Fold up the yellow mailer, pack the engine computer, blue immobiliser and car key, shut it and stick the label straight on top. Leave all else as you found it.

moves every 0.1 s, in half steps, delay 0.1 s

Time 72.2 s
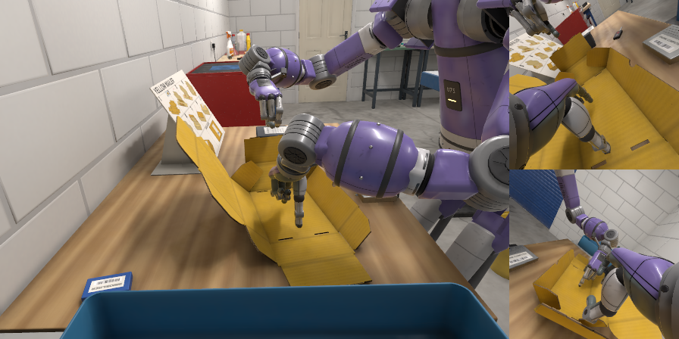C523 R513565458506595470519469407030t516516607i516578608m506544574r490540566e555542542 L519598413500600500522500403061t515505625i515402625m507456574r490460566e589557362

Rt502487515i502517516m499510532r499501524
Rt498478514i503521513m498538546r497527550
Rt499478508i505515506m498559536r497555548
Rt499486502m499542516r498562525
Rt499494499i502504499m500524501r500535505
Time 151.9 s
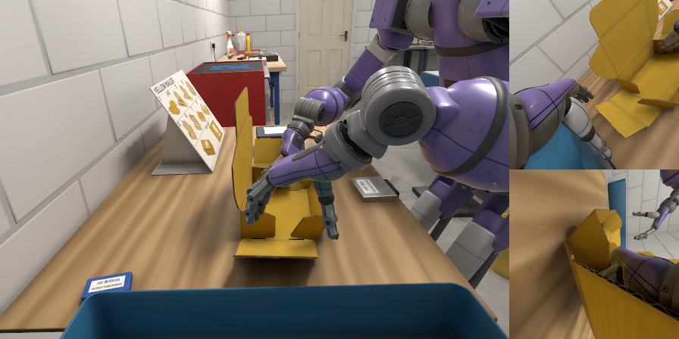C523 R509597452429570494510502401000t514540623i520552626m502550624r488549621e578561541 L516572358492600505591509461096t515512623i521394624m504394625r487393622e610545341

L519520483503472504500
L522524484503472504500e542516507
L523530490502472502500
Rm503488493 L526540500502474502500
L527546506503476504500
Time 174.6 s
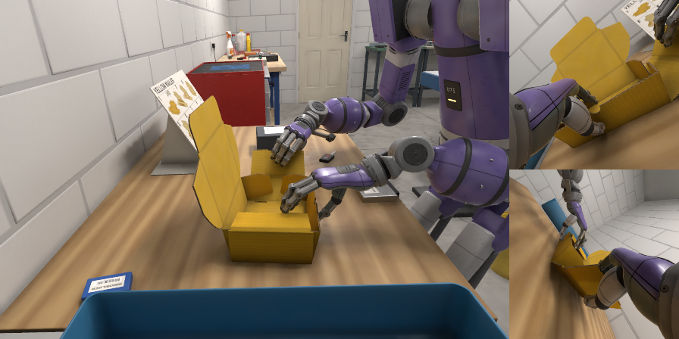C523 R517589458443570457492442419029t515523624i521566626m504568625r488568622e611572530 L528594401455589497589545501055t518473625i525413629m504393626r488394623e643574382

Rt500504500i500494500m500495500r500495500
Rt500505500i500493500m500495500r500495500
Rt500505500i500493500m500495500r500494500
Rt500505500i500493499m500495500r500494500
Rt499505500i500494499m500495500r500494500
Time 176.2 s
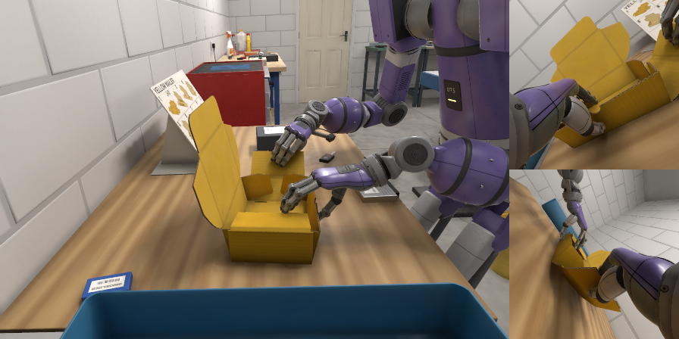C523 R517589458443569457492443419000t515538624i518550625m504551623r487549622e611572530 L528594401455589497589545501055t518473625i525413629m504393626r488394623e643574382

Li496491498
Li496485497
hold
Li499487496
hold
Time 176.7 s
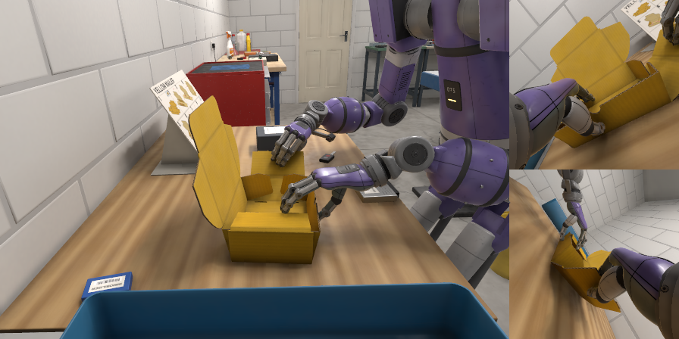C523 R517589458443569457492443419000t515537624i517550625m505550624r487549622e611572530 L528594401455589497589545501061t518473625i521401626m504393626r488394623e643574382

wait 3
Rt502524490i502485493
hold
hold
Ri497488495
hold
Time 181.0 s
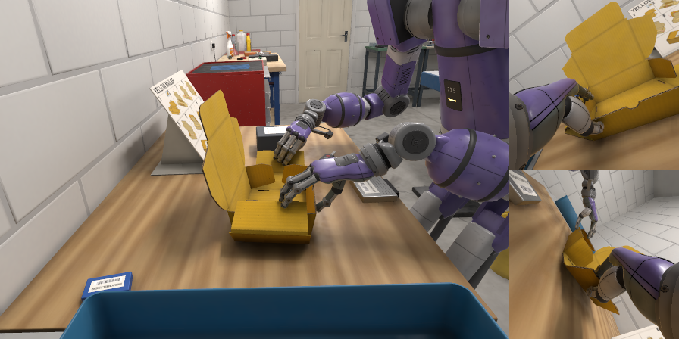C523 R520595477443573463491450414000t516538624i521551626m504550623r487546621e616567539 L528589402462592509593537506063t517471624i521396625m506390625r487392622e638573377

Lm498503501
Lr500506502
hold
Lr500507502
hold
L498500498500500500500
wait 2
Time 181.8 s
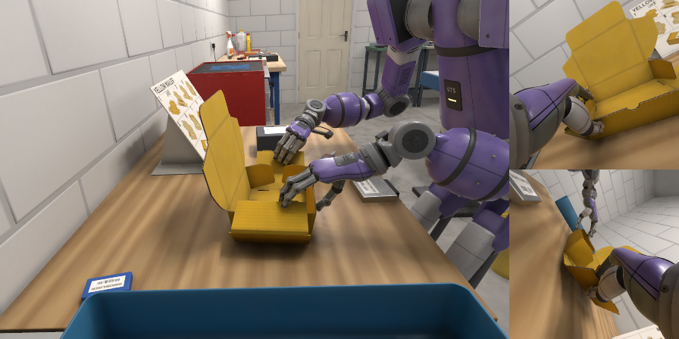C523 R520595477443573463491450414000t516538624i521551626m504550623r487546621e616567539 L529589402463592511593536506063t517470624i521396625m506390625r487392622e638573377

L500504500t500497499m499501500r501503501
Lm499500500
L500508500501500496500r501504501
Rt494522490i498481491r501499500 L500514502505500491500
L500518502504500487500
L502518500
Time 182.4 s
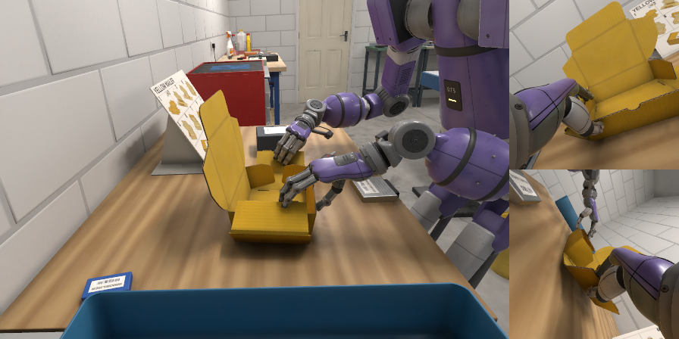C523 R520595477443573463491450414000t516538624i521551626m504550623r488547621e616567539 L528589402464593511593535507063t517470624i521396625m506390625r487392622e637573376

L500518500503500491500t500499500r501507502
Lt500499500
Lr500508503
R498496498
R498478488502500500500
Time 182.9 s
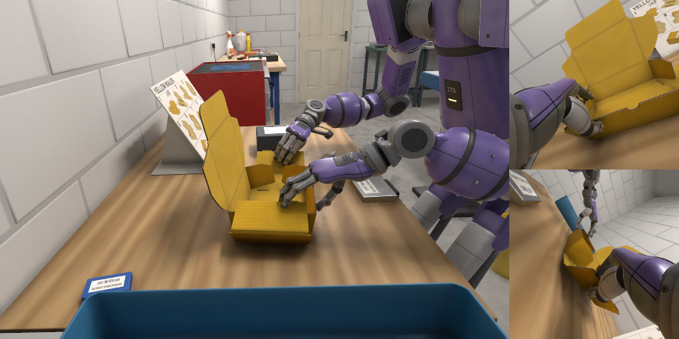C523 R520595477443573463491450414000t515538624i521551626m504550623r488547622e616567539 L529589402465593511594534507062t517469624i521396625m507389625r487391621e637573376

R498462478506502499500
R499456468516500497500
R498460462526498496500
R495464458532500495500t495523490i498484492m501498499r500497498
R494468454536500496500
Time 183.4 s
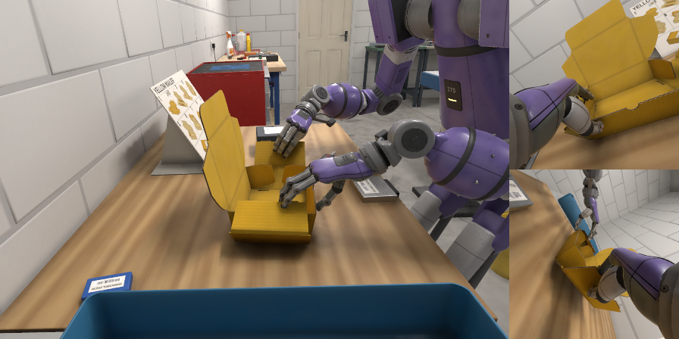C523 R519586470444578473491462408000t514537624i521549625m504550623r488549622e611566542 L529589402465593511594534507062t517469624i521396625m507389625r487390621e637573376

R494472454536500496500
R494476452536500496500
R492480451536500496500t497523490r502494497
R491484447536500496500
R491488447536500494500
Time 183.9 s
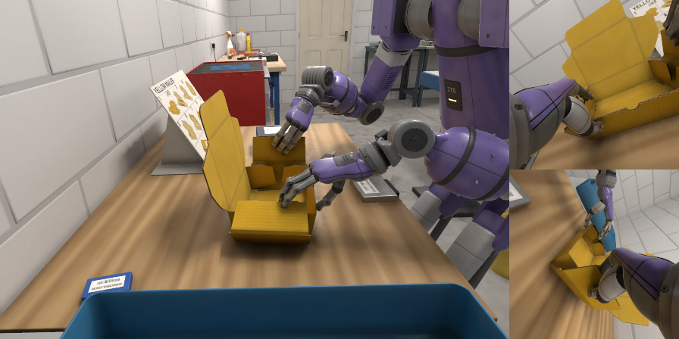C523 R518579459446584501489494401000t513537624i522549625m505550624r487550622e592571531 L529589402465593511594534507062t517469624i521396625m507389625r487390621e637573376

R492490453532500495500e431504426
R495494472518500497500t498523490m500498499r501495497e462502454
R498498490506500499500
hold
hold
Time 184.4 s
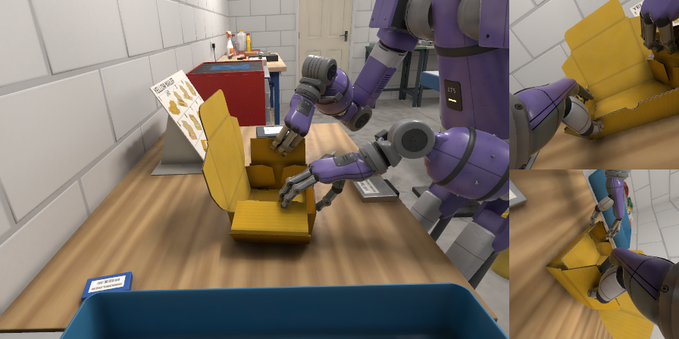C523 R517577452449584517489513401000t513537624i522549625m505551624r488551622e578572518 L529589402465593511594534507062t517469624i521396625m507389625r487390621e637574376

Rt499523490m500497499
Lt501490500
Lt503480498
Lt503477496
Rt500523490 Lt504474492
Lt503482492
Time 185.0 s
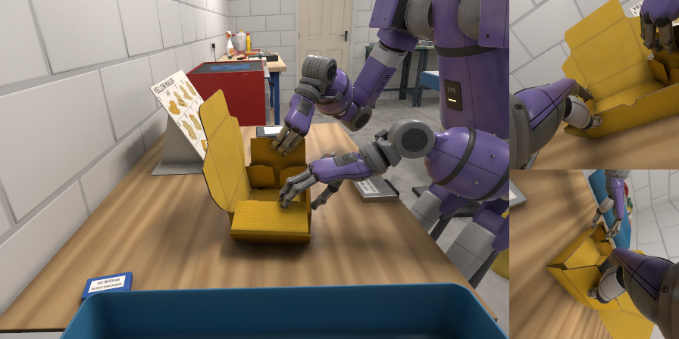C523 R517577452449584516489512401000t513537624i522549625m504551624r488551622e578572518 L529589402465593511594534507049t519457624i521396625m507389625r487390621e637574376

Lt500499498
hold
hold
Lt498516503
Rt501523491i497484492 Lt497519502m498503501
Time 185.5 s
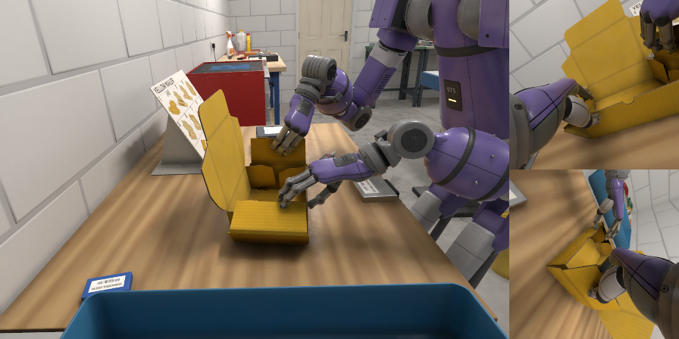C523 R517577452449584516489512401000t514537624i522549625m504551624r488550622e578572518 L529589402466593511594534507046t518453622i521396625m507388624r487389621e637573376

Lt498517501
Lt498512499
Lt500497499r501509503
Rt501514495i499490496m500498499r500497498 Lt501491500
Rt500502499i500498499m500499500r500499500 Lt501490501m498502500
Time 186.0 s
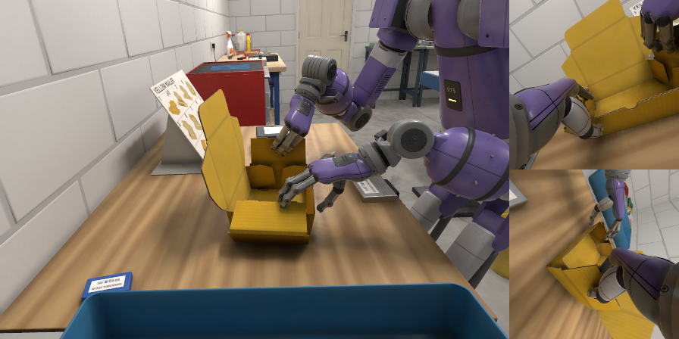C523 R517577452449584516489513401000t514537624i520549625m504551624r488550622e578572518 L529589402466593511594534507067t515474624i521396625m507388625r487389621e637574376

Rt500499500i500501500m500501500r500501500 Lt501494501
Rt500499500i500501500m500502500r500502500 Lt501493500
Rt500499500i500502500m500503500r500502500 Lt503488498
Rt500498500i500502500m500503500r500503500 Lt504483495m498503501
Rt500493500i500511500m500509501r501509500 Lt504483493
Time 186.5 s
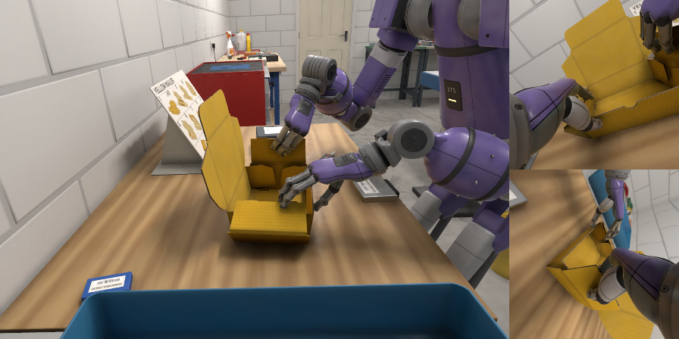C523 R517577452449584516489512401003t514534624i520551625m504553624r487553622e578572518 L529589402466593512594534507056t517463625i521396625m507388624r487389621e637574376

Rt501487499i500516500m500514500r500514500 Lt502490495
Rt501483499i501517500m500516501r500517500 Lt501499498
Rt501486499r500510499
Rt500491499r500506499 Lt498511504
Ri500502500 Lt497514505
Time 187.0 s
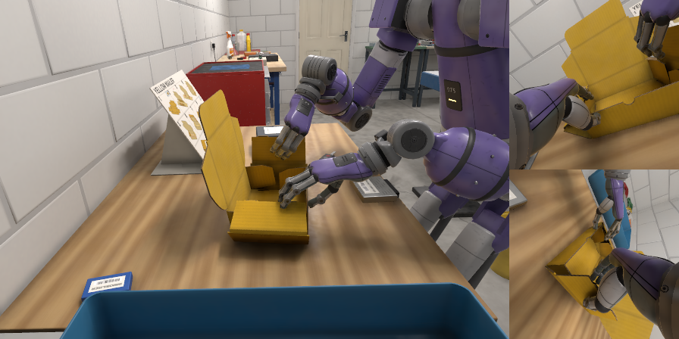C523 R517577452449584516489512401040t515516624i521570625m504571625r488571622e578572518 L529589402466593511594534507047t519454621i521396625m507388624r487389621e637573376

Rt500499500 Lt497514504
Rt500502500 Lt498507501
Rt500504501 Lt500497498
Rt500505501 Lt501495499
R502494500t500506501 Lt501495500
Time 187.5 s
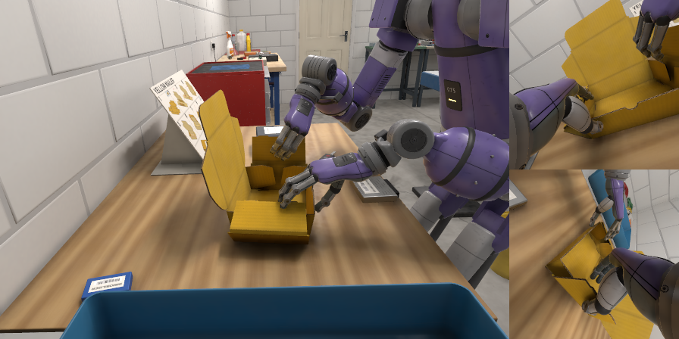C523 R517577452449584516489512401044t515513623i521572625m504572626r488573621e578572518 L529589402466593512594534507061t516468625i521396625m507388624r487389621e637574376

R508478497t500506500 Lt503489498
R511464494t500505500 Lt504483495
R515458493t500504500 Lt503484494
R509462494498500500500
R496474499494496501500 Lt501494496
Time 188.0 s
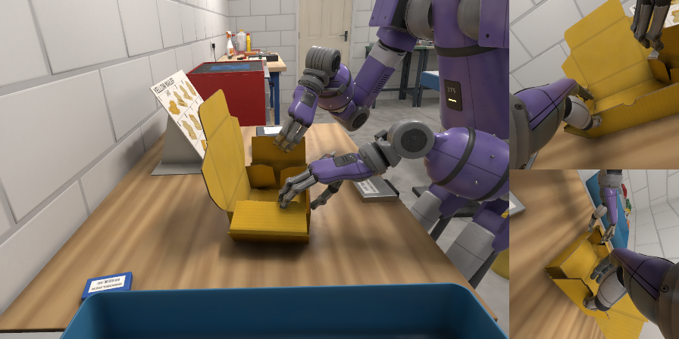C523 R520571451449584516489512401038t515519624i521572625m504572626r488573621e575571516 L529589402466593511594534507050t519456623i521396625m507388624r487389621e637574376

R478488504488492504500 Lt501499498
R457510509483488507500t499500500
R445530513481488507500 Lt498509504
R451546512487492506500t500501500 Lt498511505
R463554508495496505500e529506513 Lt497512505
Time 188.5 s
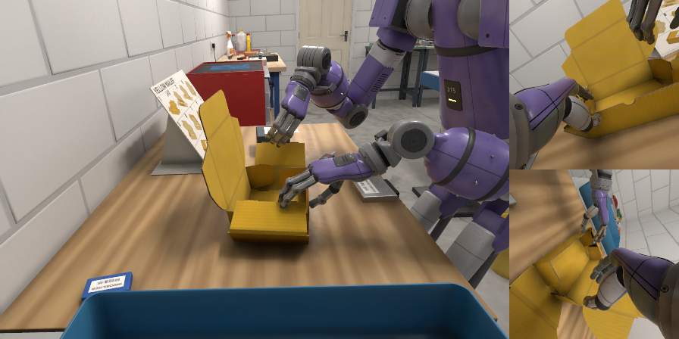C523 R514569452445583505495503400037t515521624i521572625m504572626r488573621e576570520 L529589402466593512594534507049t519455621i521396625m507388624r487389621e637573376

R474558502499498506500 Lt498506502
R480550501 Lt500497499
R488530500
Lt502493498
R500502498 Lt502490497
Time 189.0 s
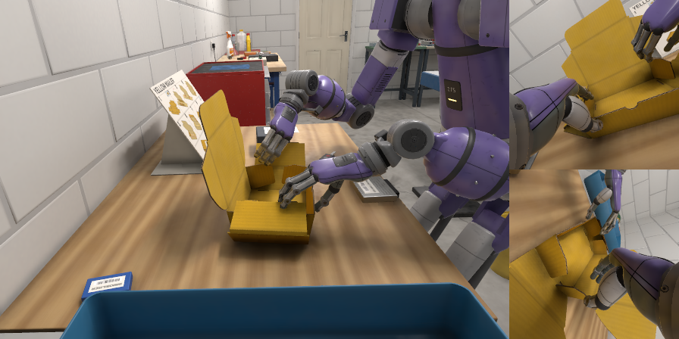C523 R506582453441581500498499400036t515522624i521572625m504572626r488573621e582571523 L529589402466593512594534507060t516467626i521396625m507388624r487389621e637573376

Lt502490496
Lt502490496
R498500500 Lt502491496
Lt502491496
hold
